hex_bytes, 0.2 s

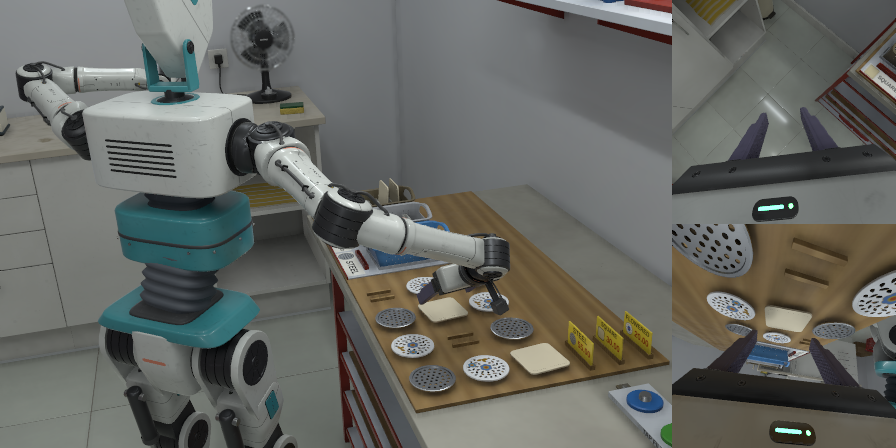R 181 774 1471, -24 64 73, -94 3 -34, 98. L -439 626 2113, 19 91 38, 90 0 -44, 60. Base. Camera 1665, -3 38 92, 100 7 0

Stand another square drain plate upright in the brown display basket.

8C280F82080F7AB8673C6800800800800800800871800800800
